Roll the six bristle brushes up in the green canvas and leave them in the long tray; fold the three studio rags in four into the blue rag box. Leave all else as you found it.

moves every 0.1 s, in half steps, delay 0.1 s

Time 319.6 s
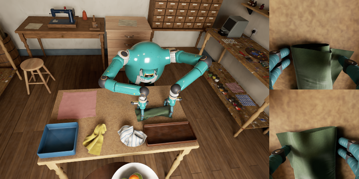C543 R528745442500600501489499599094t500444645i512556647m488556647e459691469 L585745453500600502511502401097t500558645i512443647m488443647e640654492

R499504492t500495500i500502500m500502500 L503500492t500504500i500497500m500497500
R501504492t500495500 L503500492t500504500
R501504492t500494500i500502500m500502500 L501502492t500505500i500497500m500497500
R499504492t500495499 L501500492t500503500
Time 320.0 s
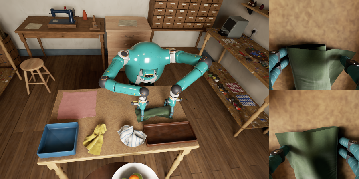C543 R528745441500600501489499599099t500441646i512558647m488557647e459691469 L586745452500600502511502401104t500562645i512441647m488440647e639654492

R499504492t500495499i500502500m500502500 L501500492t500503500i500497500m500497500
R499504494t500496499 L501502492
R501504494t500496500m500502500 L501500492t500502500i500497500m500497500
R501504492i500501500 L501500492
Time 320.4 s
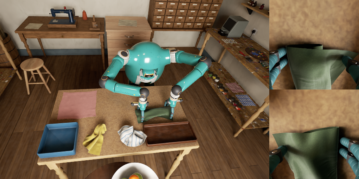C543 R528745440500600501489499599105t500437645i512559647m488559647e459692469 L586745451500600502511502401109t500564646i512438647m488438647e639655492

R501504492t500497500i500502500m500502500 L501502492t500503500i500497500m500497500
R499504492 L503502492t500501500
R499504494t500497500i500502500m500502500 L503500492t500503500i500497500m500497500
R501504494 L501500492
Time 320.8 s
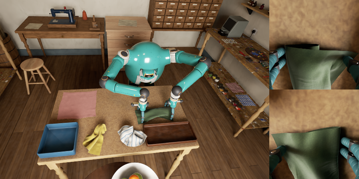C543 R528745439500600501489499599108t500436645i512561647m488561647e460692469 L586745449500600502511502401115t500567646i512435647m488435647e639655491

R501504492t500497500i500502500m500502500 L501502492t500504500i500497500m500497500
R499504492 L501502492t500502500
R499504492t500497500i500502500m500502500 L501500492t500502500i500498500m500498500
R499504492 L501500492t500502500
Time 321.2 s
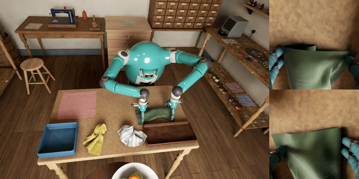C543 R528745437500600501489499599111t500434645i512562647m488562647e460692469 L587745448500600502511502401122t500570645i512431647m488431647e639656491

R501504494 L503502492i500499500
R501504496
L500500498
Rt500499500 Lt500499500
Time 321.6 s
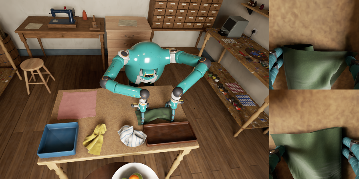C543 R528745436500600501489499599114t500433646i512563647m488564647e461692469 L587745446500600502511502401125t500572645i512430647m488430647e638656491

hold
Rt500500499
hold
Rt500501500
Rt500501500
hold
R498500500t500502501 L500500500t500499500
R500492500t500507502i500496501m500497501 L500490500498500500500t500493502i500505501m500505501
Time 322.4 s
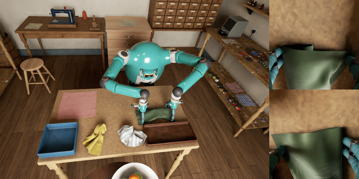C543 R528746436500600501489499599113t500434645i512563647m488564647e461692468 L587745446500600502511502401124t500571645i512430647m488430647e638656491

R502482502500500500500t500513502i500492501m500492501 L498480502t500486504i500510503m500510503
R504474502t500519502i500486502m500486502 L498472502t500478504i500517504m500517504
R504470502498500500500t500520501i500484501m500484501 L498472504498500500500m500514502
R504474502t500516500i500487501m500487501 L496476503t500507497i500497498m500497498
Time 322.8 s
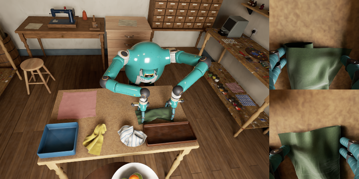C543 R529742437500600501489499599095t500445647i512557648m488557648e461690468 L587741447500600501511501401104t500559649i512438649m488439649e639654492

R503480504t500489498i500507498m500506498 L494482503t500512496i500493496m500494496
R507488505i500511498 L493488505t500510496i500493496m500494497
R509494505t500487498i500509498m500509498 L491494505t500499498i500499498m500500498
R513498508t500496499m500503499 L489496507t500497499i500503499m500502499
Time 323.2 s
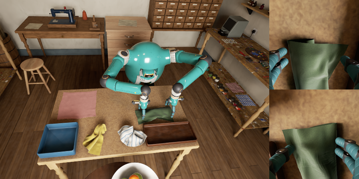C543 R530738437500600500489500599089t500447647i512553648m488553648e462688468 L585737447500600500511500401107t500562646i512438647m488439647e639652493

R515498510t500502500i500498500m500498500 L485498506t500492500i500503500m500503500
R519498511i500498500m500498500 L483498508t500486501i500508502m500508502
R521498513t500503500i500496500m500496500 L483498508t500498500i500505500m500505500
R521498513t500505500i500498500m500499500 L481498508t500501500
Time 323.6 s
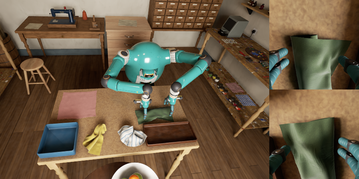C543 R533737439500600500489500599094t500444646i512555647m488555647e464688467 L582736449500600500511500401095t500554646i512442647m488443647e638651492

R521498511t500510500i500494500m500495500 L481498510t500504499i500502499m500502499
R521500511t500501500i500499500m500500499e515494496 L481498510t500500499i500503500m500503500e486490498
R519500511t500503500i500495500m500494500 L483500508t500498500i500505500m500505500
R517498510t500498500i500497500m500497500 L483500506t500496500
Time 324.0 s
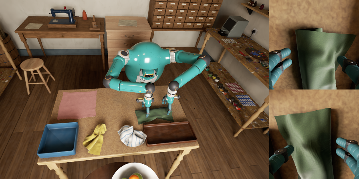C543 R538737442500600500489500599083t500451646i512551647m488551647e467688466 L578736451500600500511500401091t500554645i512446647m488447647e635650492

R515498510t500501500m500496500 L485500504t500496500i500504500m500505500
R513500508t500509500i500491500m500491500 L489498505i500504500
R509500505t500500499i500499500m500499500 L492498503t500497500
R506500503t500508500i500492500m500493500 Lt500497500
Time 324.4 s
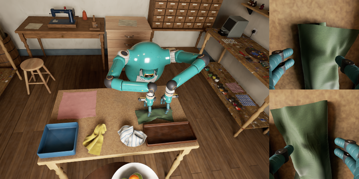C543 R541737444500600500489500599078t500452646i512547647m488547647e470687466 L575736452500600500511500401082t500550645i512451647m488453647e633649491

Rt500498500i500502500m500502500 Lt500499500m500502500
Lt500493500i500506500m500507500
Lt500498500i500502500m500502500
Rm500501500 L500502500t500501500i500500499m500499500
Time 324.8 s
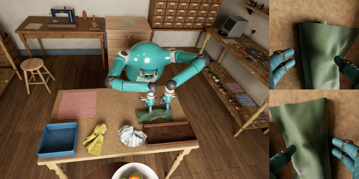C543 R542737444500600500489500599074t500454646i512545647m488545647e470687466 L575735452500600500511500401073t500546645i512455647m488457647e633649491

R500506500 L500506500t500502500i500498500
R500512500i500499500 L500512500t500501500i500499500m500498500
R500514500 L500514500t500499500
R500514498 L500514500
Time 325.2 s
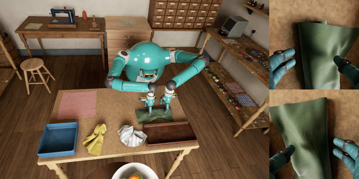C543 R542738444500600500489500599076t500453646i512546647m488546647e470688466 L575737452500600500511500401076t500547645i512454646m488455647e633650491

R500514500 L500514500
R500514500t500501500m500499500 L500514500t500499500i500501500m500501500
R500514500t500504500i500497500m500496500 L500512500
R500514500t500499500i500500499m500499500 L500512500t500499500
